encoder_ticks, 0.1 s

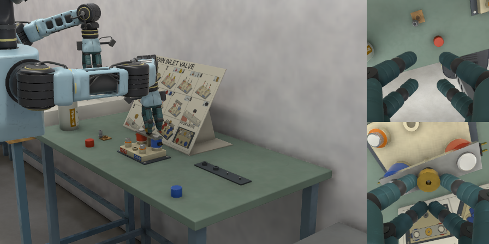R joints 87 -3 -90 58 -97 87 165, 533 61 869, 8 -1 -100, 23 97 1, 23, tips 18 -19 131, 19 21 131, -19 8 130, -19 -8 130. L joints 114 69 -90 115 -73 106 -52, 401 284 1033, 0 0 -100, -17 -99 0, 24, tips 19 20 131, 19 -20 131, -19 -19 131, -19 19 131. Torso joints 623. Base. Camera -226 -1439 1354, 49 83 -27, 86 -51 -1
3041,2011,1025,2709,947,3035,3924,23,18,-19,131,19,21,131,-19,8,130,-19,-8,130,3343,2830,1023,3352,1222,3255,1462,24,19,20,131,19,-20,131,-19,-19,131,-19,19,131,623,0,0,2048

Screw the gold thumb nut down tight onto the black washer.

3046,2000,1025,2696,953,3031,3740,38,18,-26,131,19,28,131,-19,22,131,-19,-22,131,3343,2830,1023,3352,1221,3255,1462,24,19,20,132,19,-20,131,-19,-19,131,-19,19,131,623,0,0,2048
